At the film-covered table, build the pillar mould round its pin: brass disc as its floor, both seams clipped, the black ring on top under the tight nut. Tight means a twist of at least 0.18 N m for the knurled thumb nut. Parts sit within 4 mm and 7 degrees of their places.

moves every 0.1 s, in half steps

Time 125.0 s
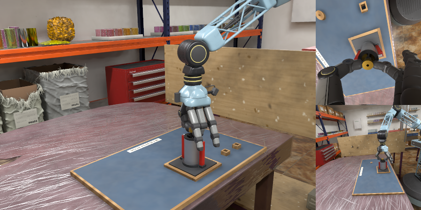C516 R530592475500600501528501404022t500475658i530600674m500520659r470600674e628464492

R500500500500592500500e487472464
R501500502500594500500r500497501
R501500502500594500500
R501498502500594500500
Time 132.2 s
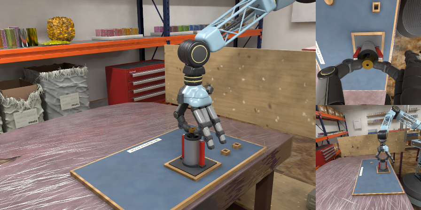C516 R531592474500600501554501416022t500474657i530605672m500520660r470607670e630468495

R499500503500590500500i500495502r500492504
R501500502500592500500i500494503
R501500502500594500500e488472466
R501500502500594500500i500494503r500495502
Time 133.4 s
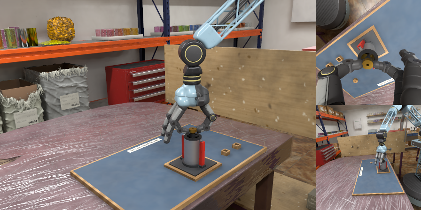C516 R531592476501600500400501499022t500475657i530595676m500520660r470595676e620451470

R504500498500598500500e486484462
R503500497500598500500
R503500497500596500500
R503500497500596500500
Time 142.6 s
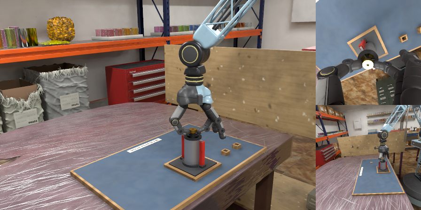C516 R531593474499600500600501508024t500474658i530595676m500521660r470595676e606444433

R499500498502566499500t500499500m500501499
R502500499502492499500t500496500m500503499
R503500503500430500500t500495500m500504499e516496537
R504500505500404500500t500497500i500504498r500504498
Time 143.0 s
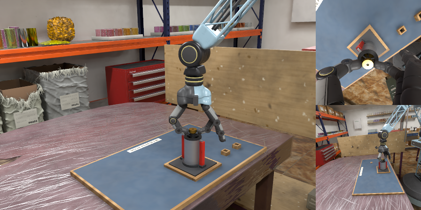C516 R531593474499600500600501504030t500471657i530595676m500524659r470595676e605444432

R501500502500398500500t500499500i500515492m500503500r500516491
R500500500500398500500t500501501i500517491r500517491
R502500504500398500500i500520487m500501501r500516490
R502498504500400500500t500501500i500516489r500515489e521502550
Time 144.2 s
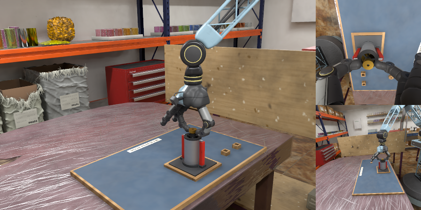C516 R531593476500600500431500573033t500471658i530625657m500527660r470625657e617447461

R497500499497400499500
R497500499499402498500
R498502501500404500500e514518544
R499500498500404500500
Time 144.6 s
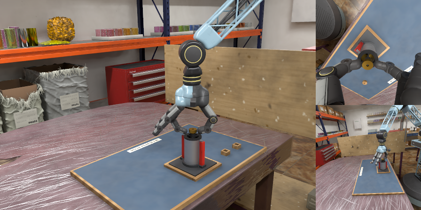C516 R531593476501600500400501507033t500471658i530625657m500527660r470625657e620451470

R499500498500404500500
R498500496500404500500
R499500498500404500500e517524545
R500500500500404500500
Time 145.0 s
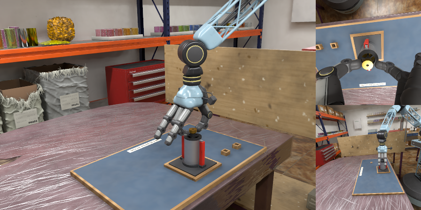C516 R530592475501600501421501438033t500471658i530625657m500527660r470625657e623455479

R500500500500406500500
R501500497500408500500
R501500497499408498500e514530539
R502502499499408498500
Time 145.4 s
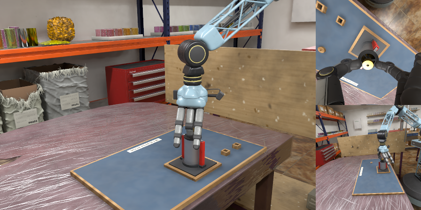C516 R531592475500600501480501402033t500471658i530625657m500527660r470625657e626461487

R499502498500408500500t500501500m500498500
R500500496500410500500t500505500m500495500e516532537
R504500498500410500500m500495500
R503500501500412500500t500504500m500495500
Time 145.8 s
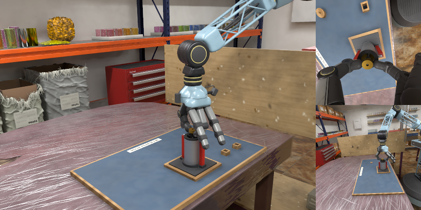C516 R531593475500600501547501412027t500473658i530625657m500523660r470625657e630468495

R501500497500412500500t500498500m500495500
R501500497500412500500t500499499m500499499e512536534
R502500499500438500500t500502498i500497503m500496497r500497503
R501500502500474500500t500506498i500493506m500493496r500493506
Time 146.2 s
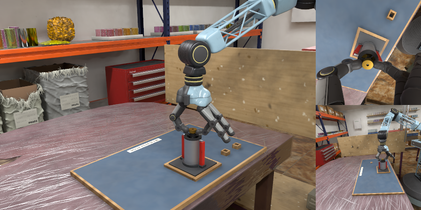C516 R531592474499600501589501454025t500473657i530624657m500521660r470624657e632474501

Rt500506498i500493506m500490496r500493506
Ri500492506m500491496r500492506
R500498500500502500500t500507498i500492506m500489496r500492506
R500500500500528500500t500510496i500492506m500484493r500492506
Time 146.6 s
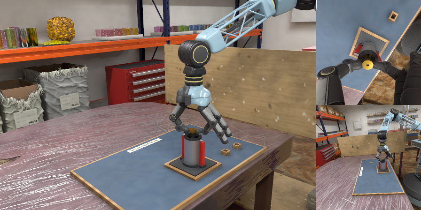C516 R531593474499600501589501455022t500474658i530615665m500520659r470615665e632474501

R498500501500562500500t500512494i500492505m500482491r500492505
R498500501500582500500i500492505m500481491r500492505
R498500501500590500500t500512495i500492505r500492505e488470471
R498498501500592500500i500492504r500492505
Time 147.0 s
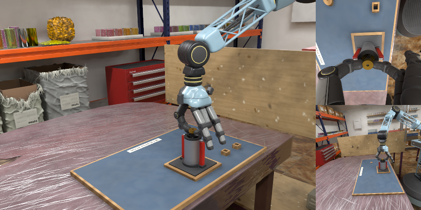C516 R531593474500600501553501415021t500475657i530605672m500519659r470605671e630468496

R498500501500592500500i500494503r500493504
R500500500500590500500
R499500503500590500500i500495502e488474466
R501500502500592500500
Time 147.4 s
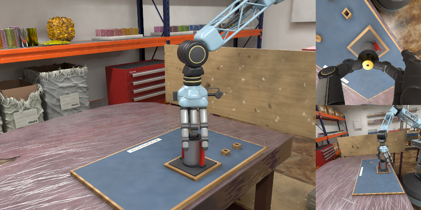C516 R530593475500600501487501401021t500475658i530598675m500519659r470599675e627462488

R501500502500594500500
R501500502500596500500e484474463
R501500502500596500500
R501500502500592500500
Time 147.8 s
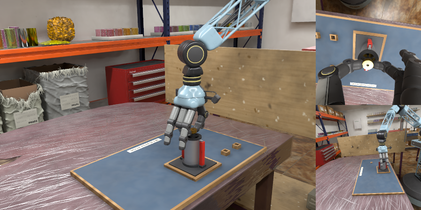C516 R530593475500600500425500434021t500475658i530595676m500519660r470598675e623456480

R501500502502578499500
R501500502502560499500
R502500499500548500500e496492484
R502500499500544500500
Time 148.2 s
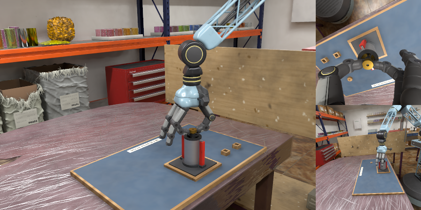C516 R530593476501600500402501478021t500475658i530595676m500519660r470598675e621453474

R503500501500544500500
R502500499500546500500
R502500499500546500500
R502500499500546500500
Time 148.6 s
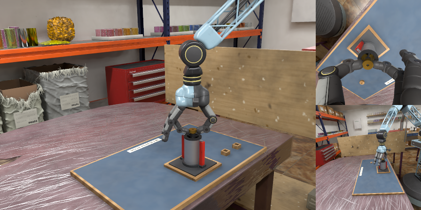C516 R531593476501600500401501512021t500475658i530595676m500519660r470598675e620451469

R502500499500546500500
R502500499500546500500
R502500499500546500500
R502500499500544500500
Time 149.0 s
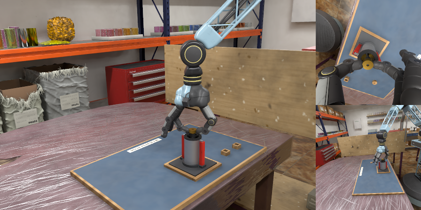C516 R531593476500600499411501546021t500475658i530595676m500519660r470598675e618449465

R502500499500544500500e494494485
R502500499500546500500
R502500499500546500500
R502498499500546500500
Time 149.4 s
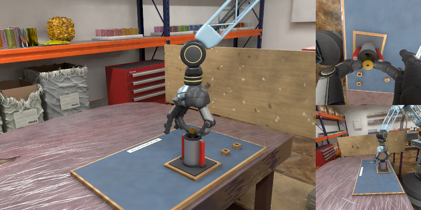C516 R531593476500600499432501573021t500475658i530595676m500519660r470598675e617447461

R502500499500546500500
R502500499500546500500
R502500499502546499500
R502500499500546500500
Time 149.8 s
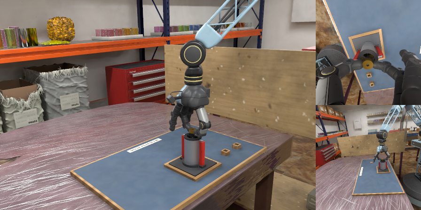C516 R531593476500600499461501592021t500475658i530595676m500519660r470598675e615446456

R501498497500546500500e496496486
R502500499500546500500
R502500499500546500500
R501498497500546500500
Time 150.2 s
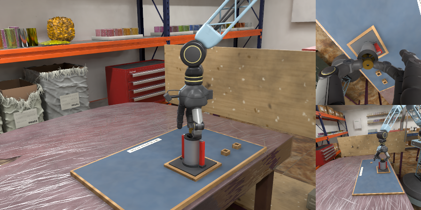C516 R532593475500600499495501600021t500476658i530595676m500520660r470598675e614445453

R501500497500546500500
R501500497500546500500
R499498498500536500500
R500500500500500500500
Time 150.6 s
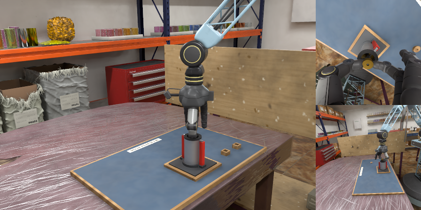C516 R532593475500600499526501596020t500476658i530595676m500519660r470598675e612444449

hold
hold
hold
hold
R498500501500502500500
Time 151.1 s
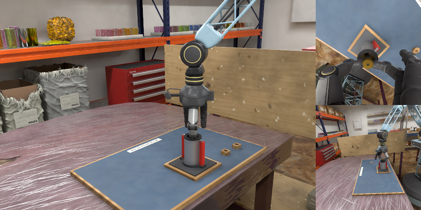C516 R532593475500600499521501598020t500476658i530595676m500520660r470598675e612444449

R498500501500514500500t500513493m500479489r500499500
R497500499500526500500m500478488
R497500499500534500500r500498500
R497498499500536500500t500513493r500497501
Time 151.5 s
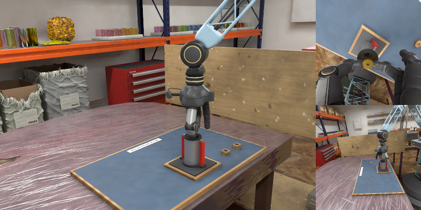C516 R532593475500600499537501593019t500476657i530595676m500519659r470597675e611444447

R496498500500536500500
R494498502500534500500
R494498502500520500500
hold
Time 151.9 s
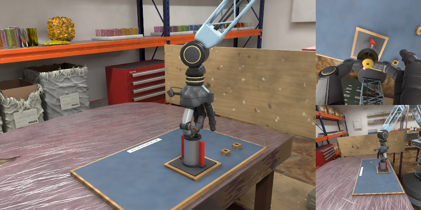C516 R532593475500600500556500583019t500476657i530595676m500518659r470595676e610444444

R495498504500502500500
hold
R500500500500500500500
hold
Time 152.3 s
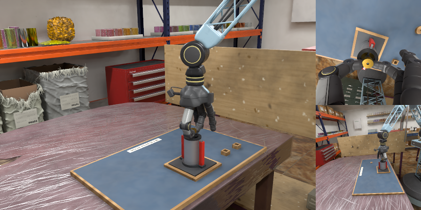C516 R532593474500600500557500582019t500476657i530595676m500518659r470594676e610444443

hold
hold
R500500500
hold
hold
hold
R500500500
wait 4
R496498502t500507497m500488495
R493498505t500501500m500498500
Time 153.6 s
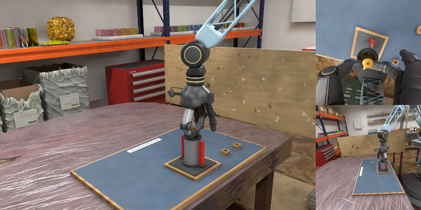C516 R533593474500600500557500583019t500477657i530595676m500518659r470594676e610444443

R493498505498498501500t500499500m500499500
R495496504m500500499
R497488503t500499499
R498474501501500502500m500500499
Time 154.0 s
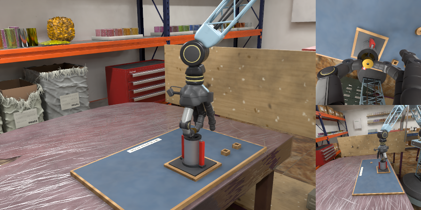C516 R532592475499600499556501583024t500474658i530595676m500521660r470594676e611443444

R504452498504500505500t500496499m500503499
R513436495506500508500t500493500i500514493m500509499r500514492
R525434487511500517500t500490501i500520489m500512500r500520489
R534438483517500525500t500494501i500522486r500520488
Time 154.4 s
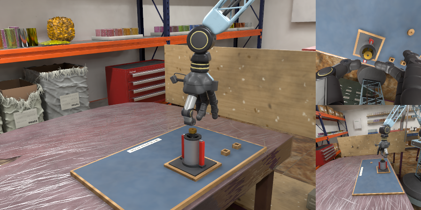C516 R534580474492600504556501583037t500468657i530607670m500528659r470606670e620435438

R538446482521500528500i500514490m500504501r500516489
R534458483520500526500i500510492r500511491
R526472489515500520500i500506495r500507494
R518482490510500513500r500504497
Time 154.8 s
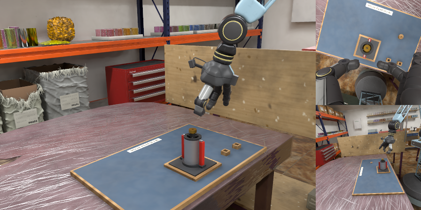C516 R541571471473595518555500583044t500465658i530623659m500533660r470622659e635424426

R510490494506500508500
R506494498502500506500
hold
hold
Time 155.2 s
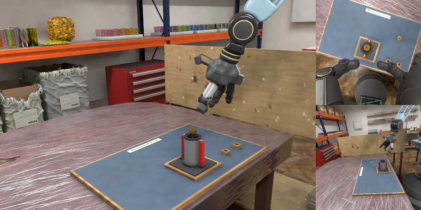C516 R542569470469593520555500583044t500465658i530624657m500532660r470625657e639422424

hold
R502500499
Ri500500499
hold
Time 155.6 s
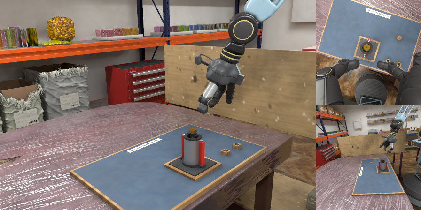C516 R542569470469593520555500583044t500465658i530623658m500532660r470624657e639422424

Ri500501499
hold
hold
hold
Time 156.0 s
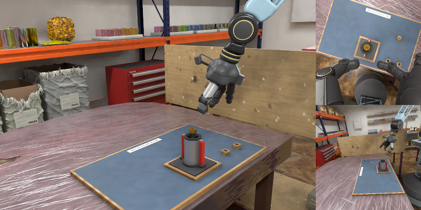C516 R542569470469593520555500583044t500465658i530625657m500532660r470624657e639422424

hold
hold
hold
hold
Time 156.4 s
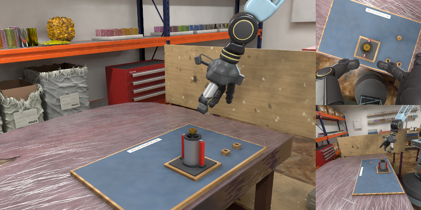C516 R542569470469593520555500583044t500465658i530625657m500532660r470624657e639422424

done
